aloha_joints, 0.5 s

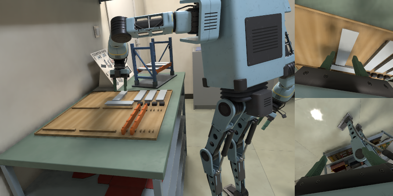R joints -17 8 28 53 64 -60 61, 28 -334 513, 17 52 -83, -77 60 22, 110. L joints 103 62 -124 83 -91 79 -18, 396 519 902, -26 22 -94, -65 -76 0, 54. Torso joints 513. Base. Camera -728 867 1271, 85 -40 -36, -46 -88 -10
[1.791, 1.076, -2.171, 1.451, -1.584, 1.371, -0.323, 0.49, -0.288, 0.132, 0.491, 0.923, 1.110, -1.051, 1.062, 1.00, 0.513, 0.000, 0.000, 0.000]

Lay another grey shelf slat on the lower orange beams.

[1.742, 1.077, -2.176, 1.439, -1.607, 1.314, -0.324, 0.49, -0.288, 0.132, 0.491, 0.923, 1.110, -1.051, 1.062, 1.00, 0.513, 0.000, 0.000, 0.000]
